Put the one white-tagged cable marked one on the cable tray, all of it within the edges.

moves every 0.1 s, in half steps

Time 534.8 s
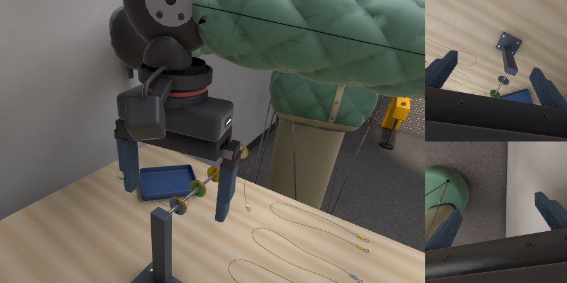C528 R441577509500600500407500536110e471519389 L492558317500600500407500536110e618517330

R503496502 L503496502
Re516486492
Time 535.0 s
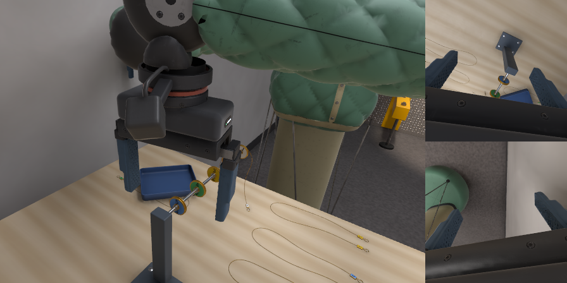C528 R441577509500600500407500536110e471519389 L492558317500600500407500536110e618516330

R502498501e517448491
Re518424493
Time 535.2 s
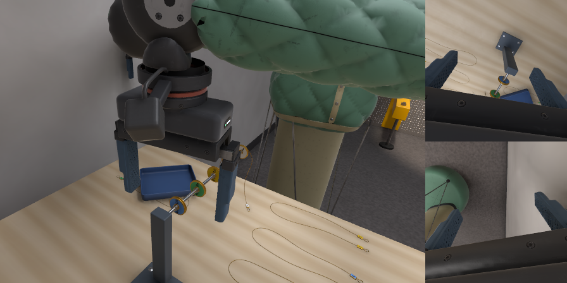C528 R441577508500600500407500536110e471514389 L492558317500600500407500536110e618517330

Re516418499
Re516420502
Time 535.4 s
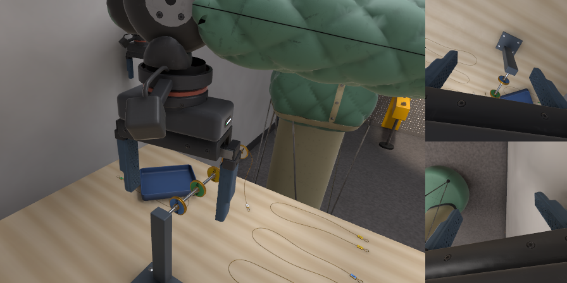C528 R441577509500600500407500536110e471504390 L492558317500600500407500536110e618517330

Re518420503
Re517420508
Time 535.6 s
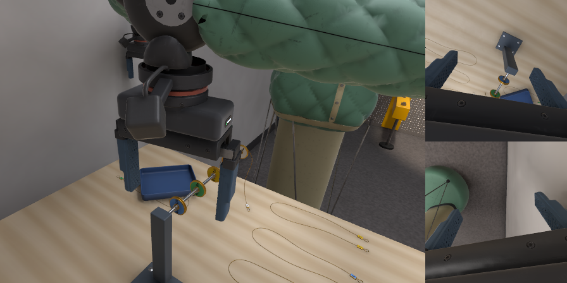C528 R441577508500600500407500536110e471495392 L492558317500600500407500536110e618517330

Re517424508
Re516426512
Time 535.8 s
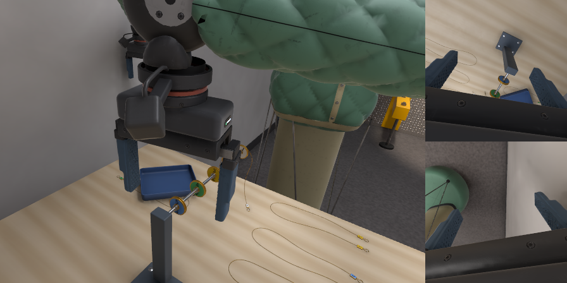C528 R441577509500600500407500536110e471485394 L492558317500600500407500536110e618516330

R503496502e515426517
Re514424521
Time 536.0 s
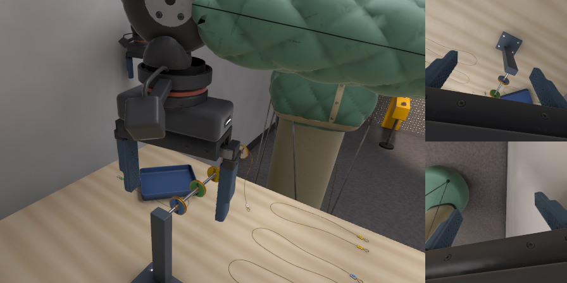C528 R441577509500600500407500536110e471477397 L492558317500600500407500536110e618517330

Re514426524
Re513428525
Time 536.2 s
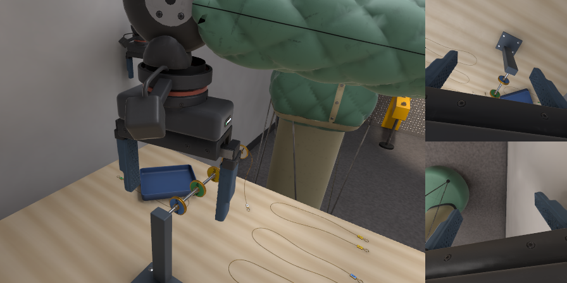C528 R441577509500600500407500536110e471467401 L492558317500600500407500536110e618516330

Re515434527
Re514434531
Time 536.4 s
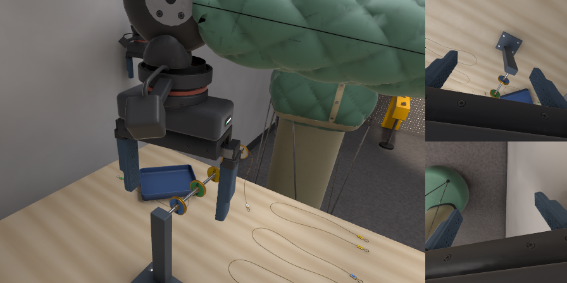C528 R441577509500600500407500536110e471459406 L492558317500600500407500536110e618516330

Re511434534
Re510438536
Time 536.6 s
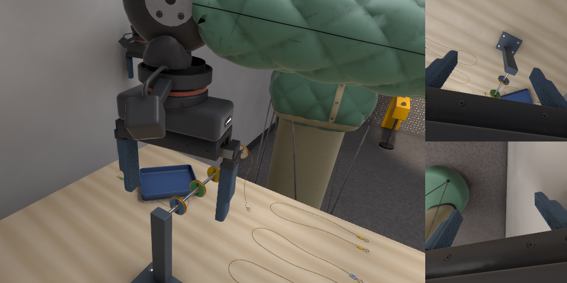C528 R441577509500600500407500536110e472451411 L492557317500600500407500536110e618517330

Re511440539
Re511442541
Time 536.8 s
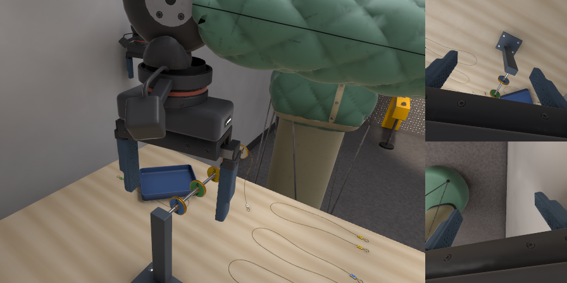C528 R441577509500600500407500536110e472444416 L492558317500600500407500536110e618517330

Re510444543
Re508448545
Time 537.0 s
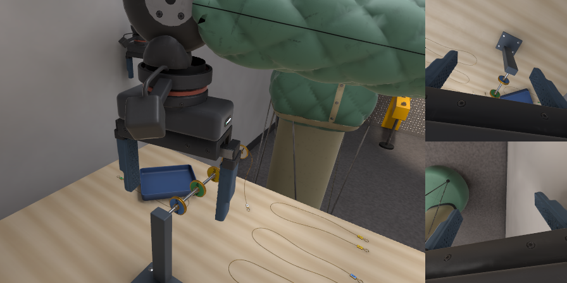C528 R441577509500600500407500536110e472437423 L492558317500600500407500536110e618517330

Re506450548
Re506452548
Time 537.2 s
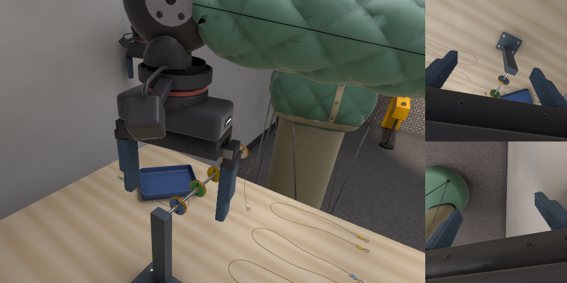C528 R441577509500600500407500536110e473430429 L492558317500600500407500536110e618517330

Re506456548
Re505460549
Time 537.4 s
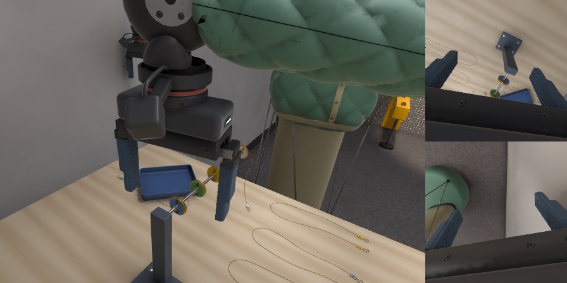C528 R441577509500600500407500536110e473425436 L492558317500600500407500536110e618517330

Re503464548
Re504478531
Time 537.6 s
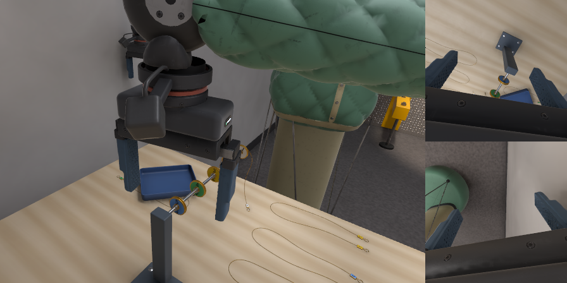C528 R441577509500600500407500536110e474419444 L492558317500600500407500536110e618517330

hold
L503498500
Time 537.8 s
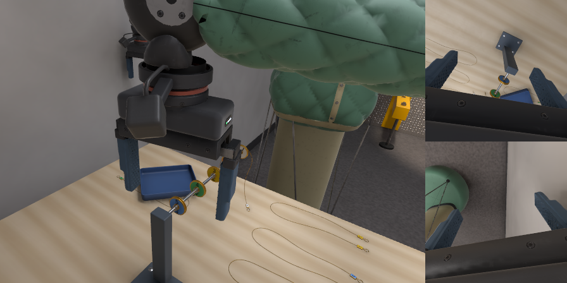C528 R441577509500600500407500536110e474418446 L492558317500600500407500536110e618517330

hold
hold
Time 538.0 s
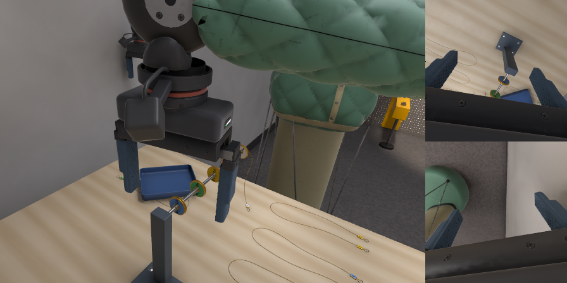C528 R441577508500600500407500536110e474418446 L492558317500600500407500536110e617517330

hold
L507480518498500503500
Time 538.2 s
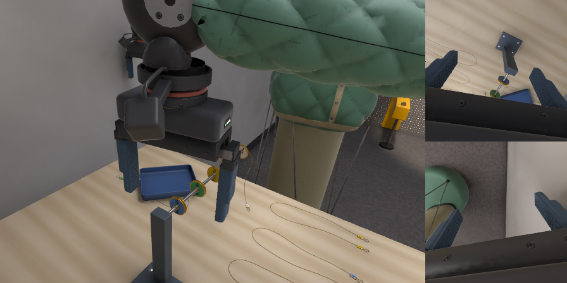C528 R441577509500600500407500536110e474418446 L492558317500600500407500536110e617517330

L511466534495498504500
L517452559492496507500
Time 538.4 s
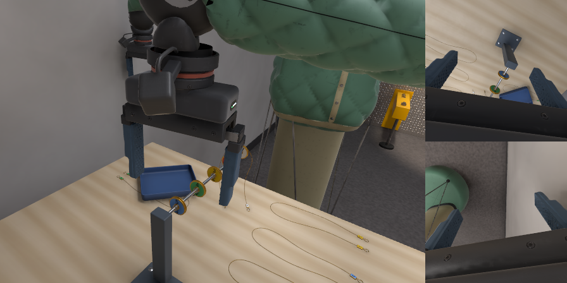C528 R441577509500600500407500536110e474418446 L493554322498600498406499535110e619515330

L520448582490496510500
L524454597487496510500
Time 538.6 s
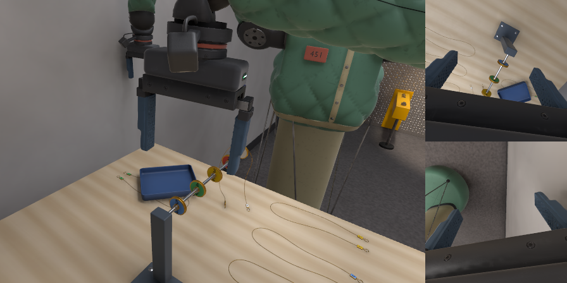C528 R441577509500600500407500536110e474418446 L496548331494600493406497534110e623513329

L524470602485494509500
L523488604487494510500
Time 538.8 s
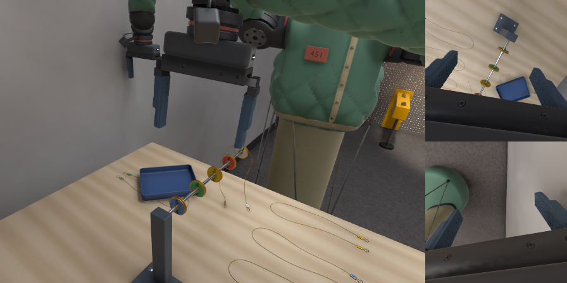C528 R441577509500600500407500536110e474418446 L498546342491599487405495532110e626511328

L525498605486494512500
L526506604487496510500
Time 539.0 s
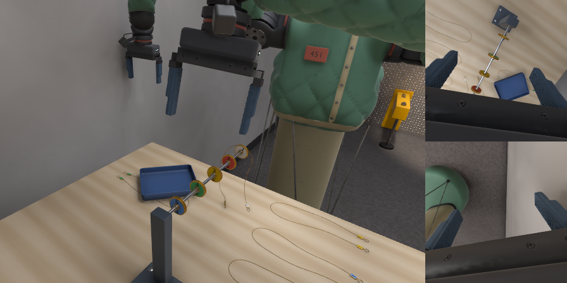C528 R441577509500600500407500536110e474418446 L501546353487597481405493530110e628510328

L526510604485496509500
L524518602485496509500
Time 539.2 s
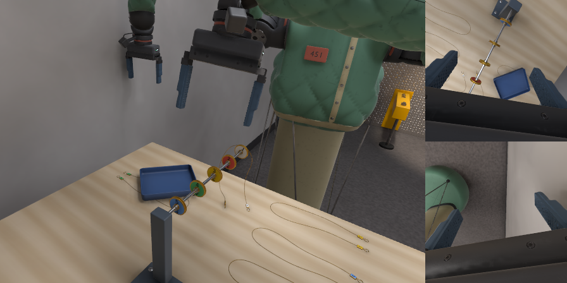C528 R441577508500600500407500536110e474418446 L504548364484596476405491529110e628509328

L524524602487496510500
L526532601488496509500
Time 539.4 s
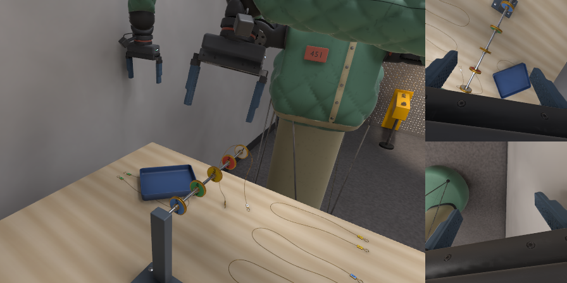C528 R441577509500600500407500536110e474418446 L506551375480594471405489528110e626509328

L524538600487496507491e461520508
L525542598485496509500
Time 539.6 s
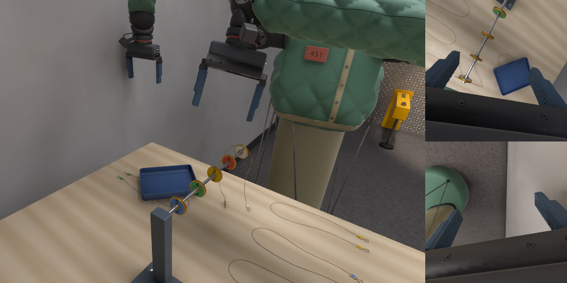C528 R441577509500600500407500536110e474418446 L509556385478591466405488527101e622511329

L525544598485498509488
L524544592487498507500
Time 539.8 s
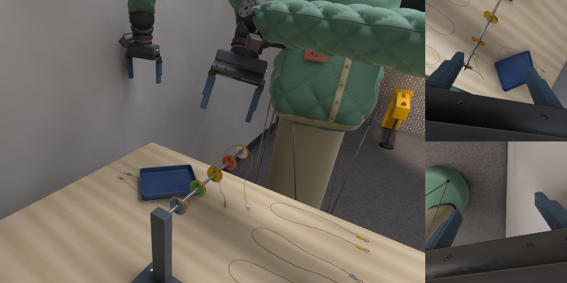C528 R441577509500600500407500536110e474418446 L511561395475588461405486527092e617512330

L523548591488496506491e437500519
L523554594487496507500e426470526
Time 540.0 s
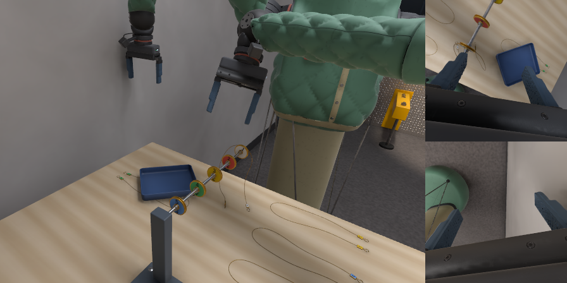C528 R441577509500600500407500536110e474418446 L514567405474586456405484526083e610512333

L522552586485498506492e421454533
L520550576489498504500e425462535
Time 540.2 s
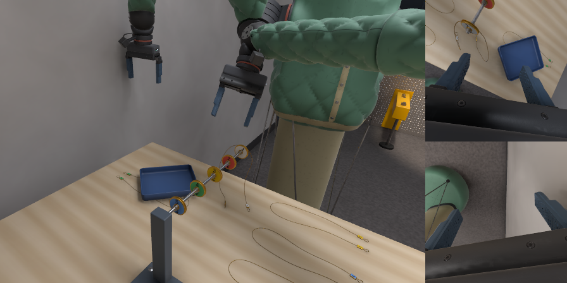C528 R441577509500600500407500536110e474418446 L516572414472583451405484527075e601506337

L518546565492498504500e429460539
L514534544493498502500e447474530
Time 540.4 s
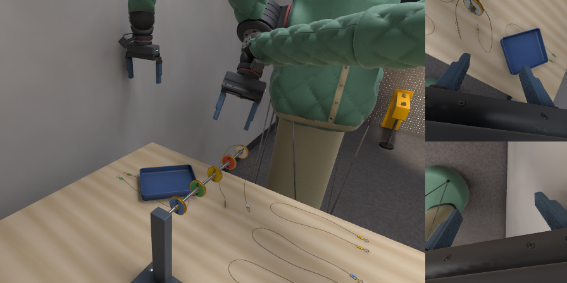C528 R441577509500600500407500536110e474418445 L517577420471581448405483527075e593502341

L511522529496500502500
L506510515
